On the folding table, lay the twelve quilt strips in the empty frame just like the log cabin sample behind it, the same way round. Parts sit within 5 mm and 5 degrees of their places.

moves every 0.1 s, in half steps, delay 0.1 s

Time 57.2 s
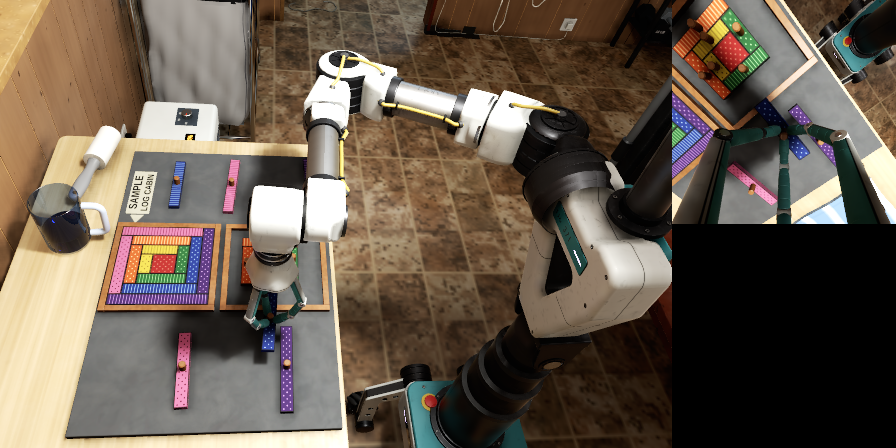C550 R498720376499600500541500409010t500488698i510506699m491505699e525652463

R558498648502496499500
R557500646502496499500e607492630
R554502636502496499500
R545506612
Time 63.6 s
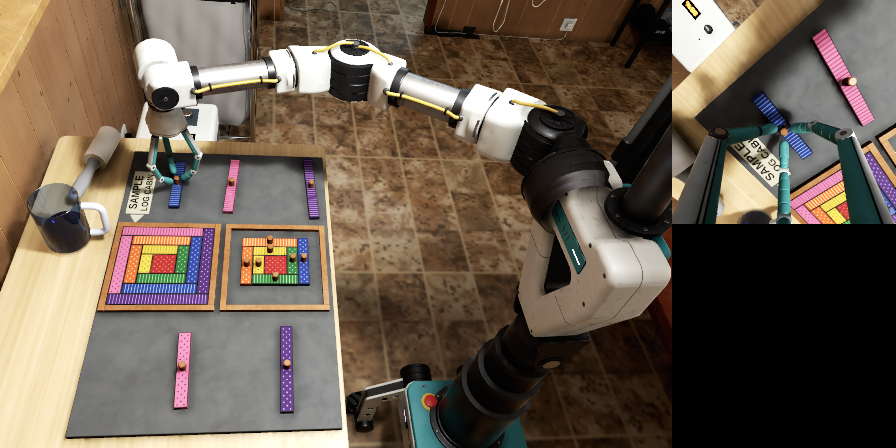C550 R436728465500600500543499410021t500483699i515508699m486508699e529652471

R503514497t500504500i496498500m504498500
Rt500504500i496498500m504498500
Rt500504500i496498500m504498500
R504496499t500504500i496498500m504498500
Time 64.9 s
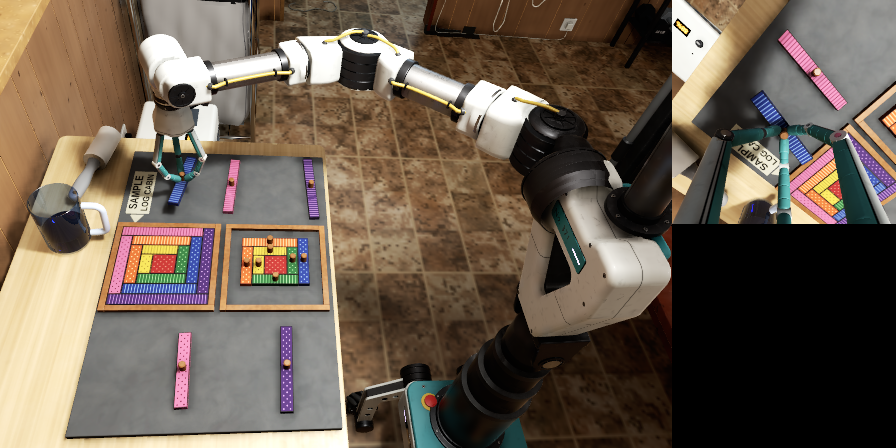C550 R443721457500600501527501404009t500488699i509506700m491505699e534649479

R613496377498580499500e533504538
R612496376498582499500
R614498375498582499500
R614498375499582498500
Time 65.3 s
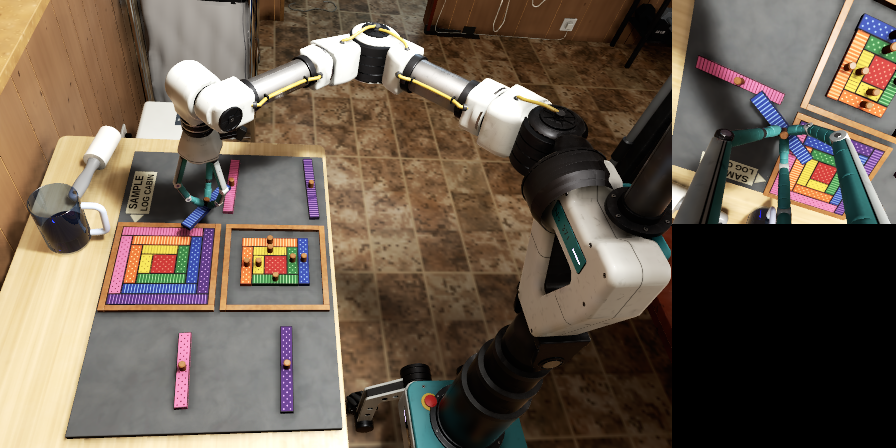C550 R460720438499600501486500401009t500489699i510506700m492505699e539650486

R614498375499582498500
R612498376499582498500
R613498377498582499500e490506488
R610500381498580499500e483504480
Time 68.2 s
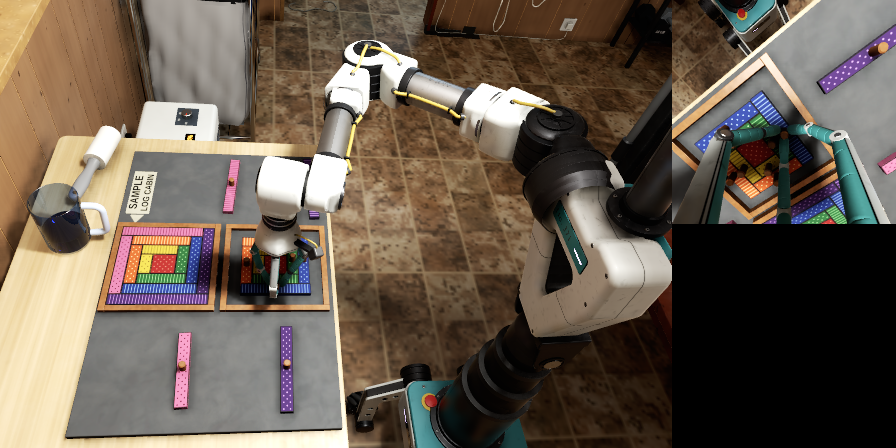C550 R498731398499600498411499454012t500487699i511506700m491505700e537658482

R501474498t500497500i502501500m498501500
R498460492498504501500t500494500i505503500m494503500
R491452486500512500500t500490500i508505500m490506500
R475456466500528500500t500493500e474478470
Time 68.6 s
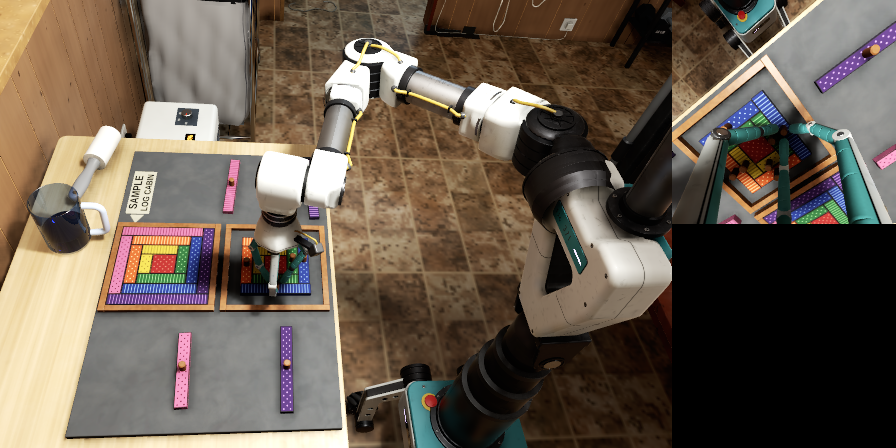C550 R497728397499600498411498455021t500482699i515509700m487508700e537657482

R458466444502546499500i504502499m495503500
R439478423500566500500
R427488405499580498500
R418492397499588498500
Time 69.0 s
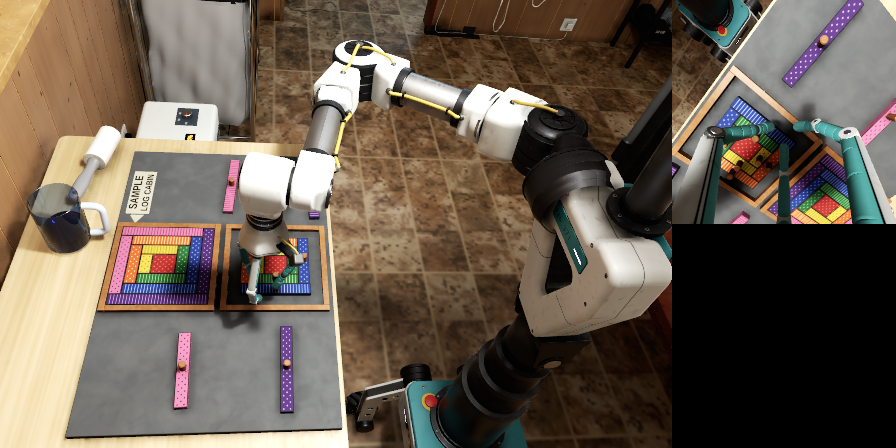C550 R490723389499600498402499479034t500477700i520512699m480512700e531654475

R415496394502592499500
R415496392502594499500e448498378
R415498392502594501500
R415498394501594502500
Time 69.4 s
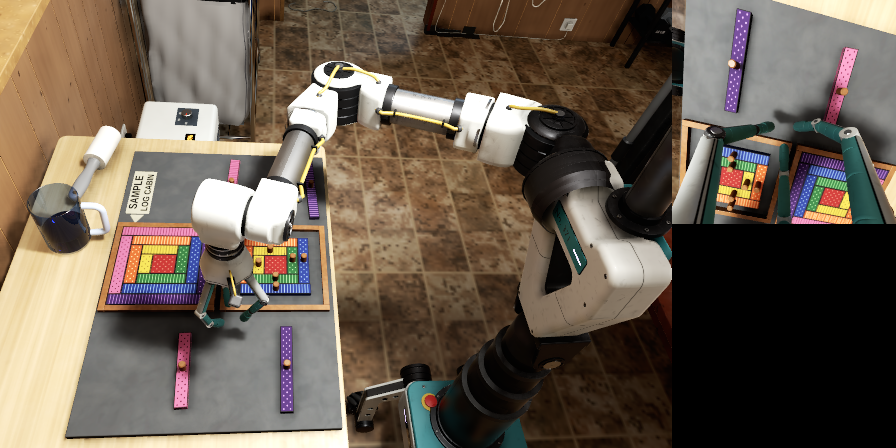C550 R475722371501600500406501534034t500477700i520512699m480512700e520654451

R416498396501592502500
R426500408501582502500
R441504424501568502500
R461510447501546502500
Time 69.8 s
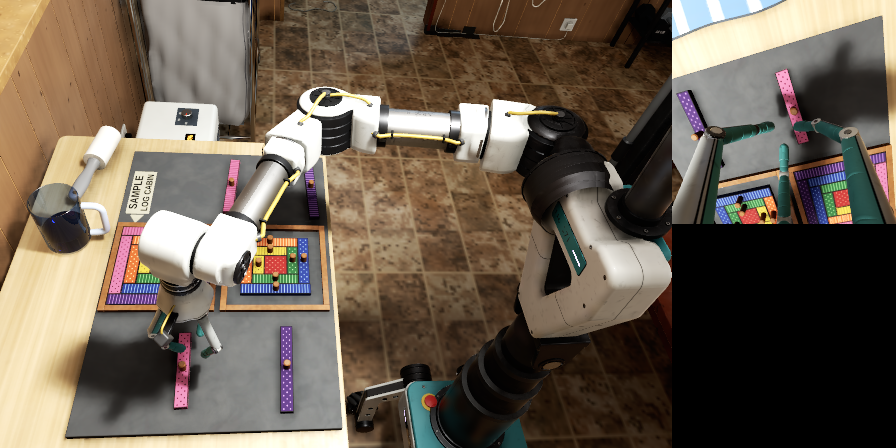C550 R464723357501600500428501569034t500477700i520512699m480512700e516654435

R478514469501526502500
R490514486499512502500
R496512495
R501508498
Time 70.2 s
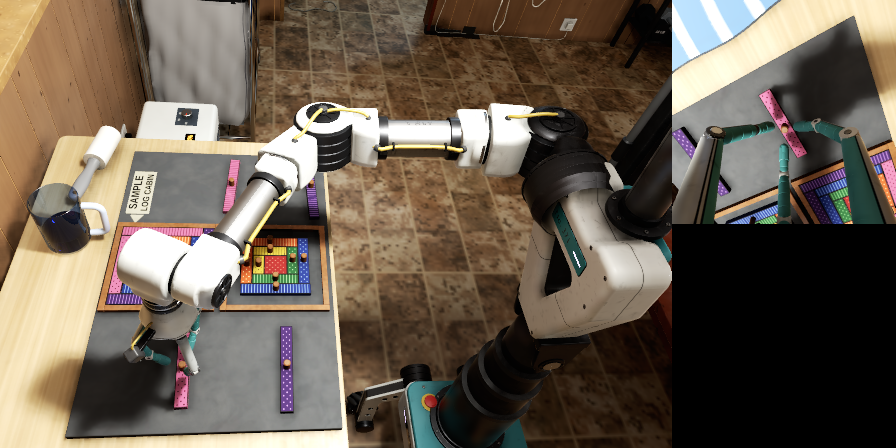C550 R460725352500600500440500580034t500477700i520512699m480512700e516655425

hold
hold
hold
hold
R502512499t500505500i496498500m505497500
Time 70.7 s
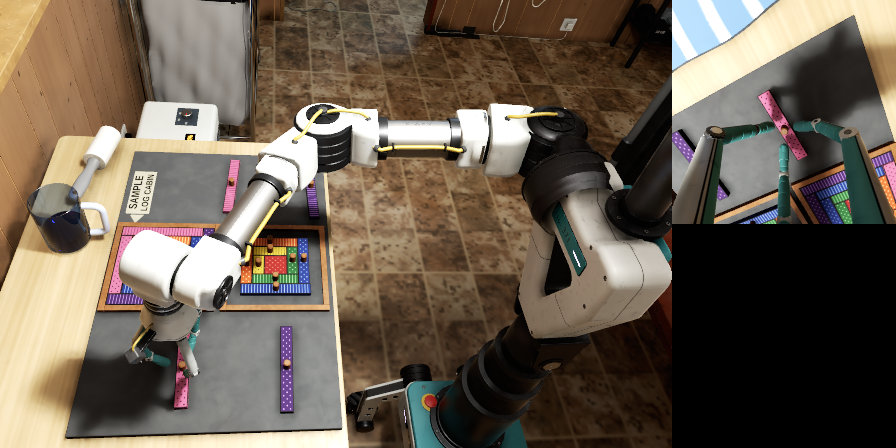C550 R460726352500600500440500580034t500477700i520512699m480512700e516656426

R504524501e498508494
R504530501502500499500t500505500i496498500m505497500
R502526499t500505500i496498500m505497500
Rt500505500i496498500m505497500
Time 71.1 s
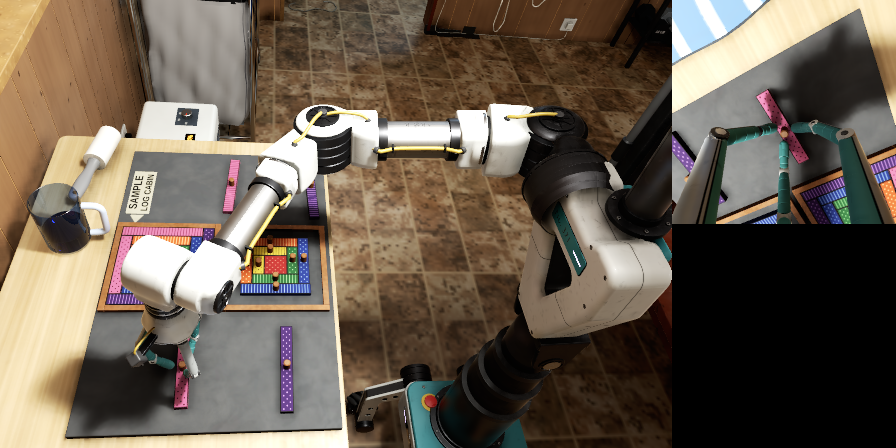C550 R460729352500600500440500580023t500482700i516510699m485509700e516657426

Rt500505500i496498500m505497500
Rt500505500i496498500m505497500
Rt500505500i496498500m505497500
Rt500505500i496497500m505497500
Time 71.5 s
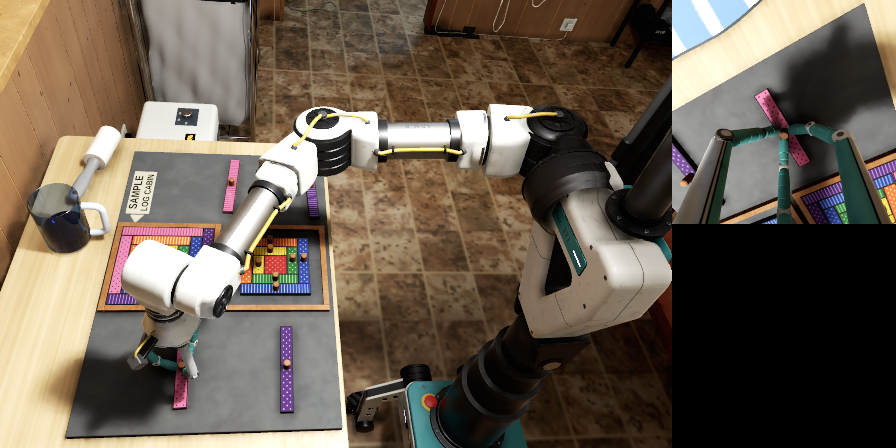C550 R460731352500600500440500580011t500489700i511507700m491505700e516658425

R504496499t500503499i497498499m505497498
R504486499t500504498i495497498m506496497
R502472499
R504452507
R508440520499500502500
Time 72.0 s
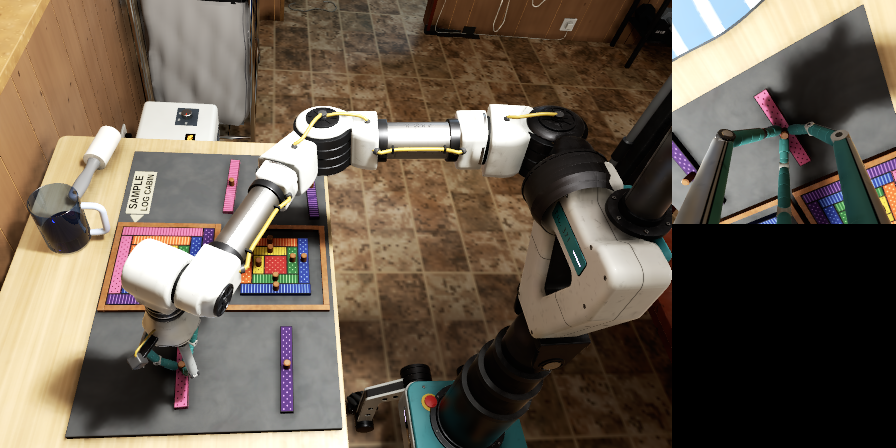C550 R460730352500600500440500580009t500489700i511507700m492505700e516657426

R520446552500502506500
R531458589499502509500e514486613
R543472627500502513500e530494652
R549484654498504515500e548502678
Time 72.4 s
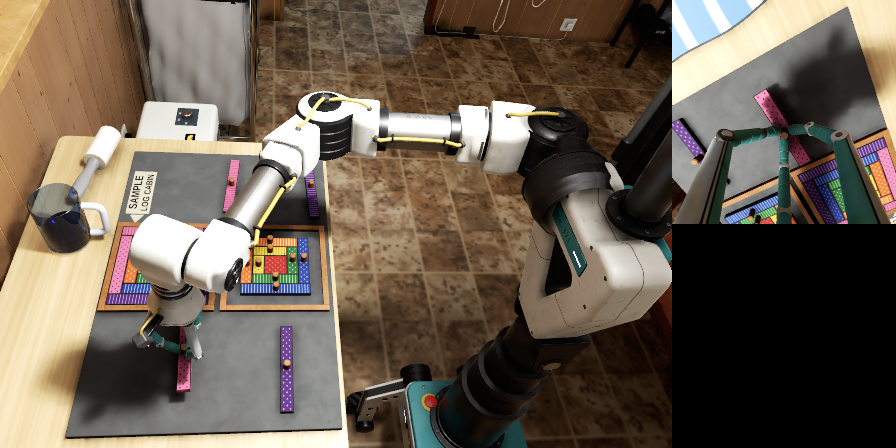C550 R462721361497600500440498580009t500489700i511507700m492505700e517654441

R556492669499504517500e565506685
R560496674499504517500e581506682
R559500670499504517500e592504670
R558504660498504515500
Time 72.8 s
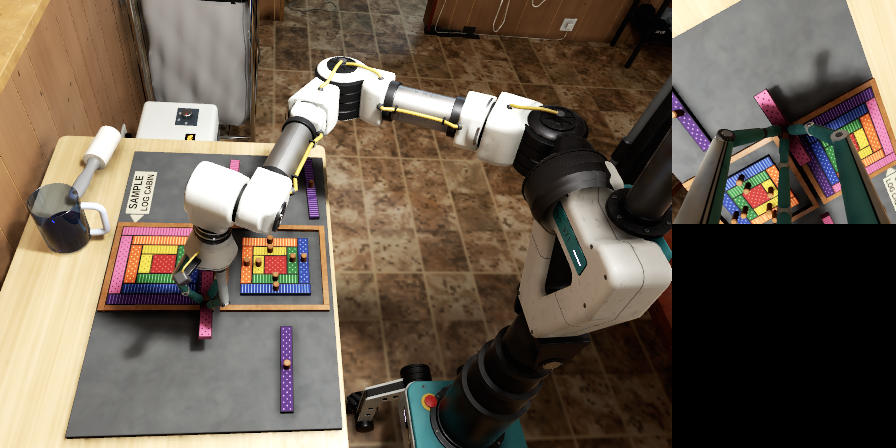C550 R469720388487599499443493582009t500489700i511507700m492505700e529655470

R549506631500504513500
R536508598
R522508558501502504500
hold
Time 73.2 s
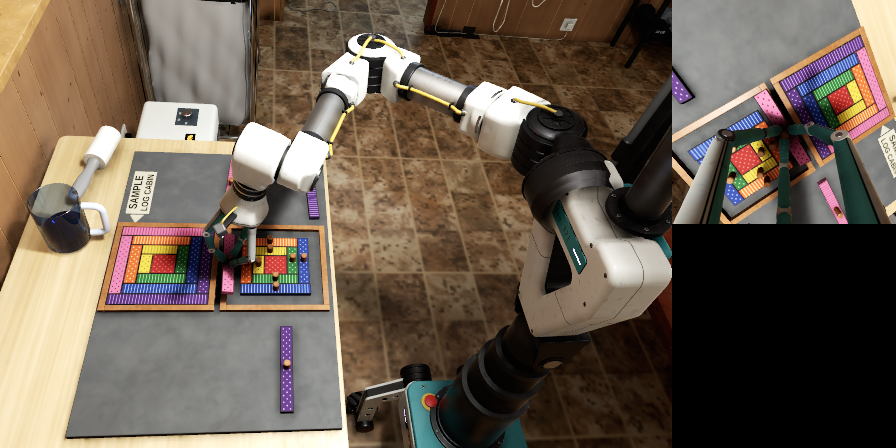C550 R475721407480598498445490583009t500489699i511507700m492505700e539655485

R505504509
hold
hold
hold
